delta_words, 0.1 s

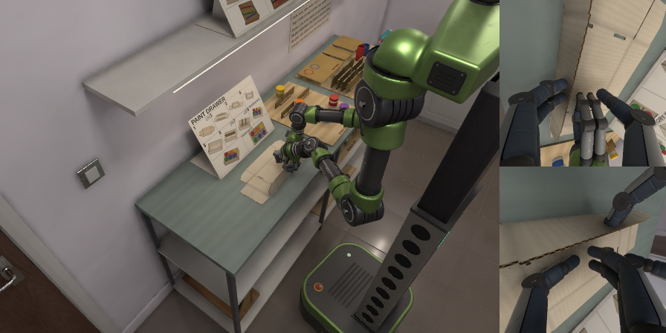R 137 1179 1118, -39 77 -51, -45 -64 -62, 11, tips 0 -13 143, 12 15 147, -12 15 147. L 128 1142 1063, -20 93 30, -85 -31 42, 43, tips 0 29 145, 12 -31 147, -12 -32 147. Base. Camera 2062, -1 74 68, 100 2 0

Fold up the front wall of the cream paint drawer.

R right 3 down 14 near 2 tipright 1 open 37t500464506i500500500m500500500 L left 14 down 8 away 7 cw 1 close 17t500500500i500505499m500512498 B500500500
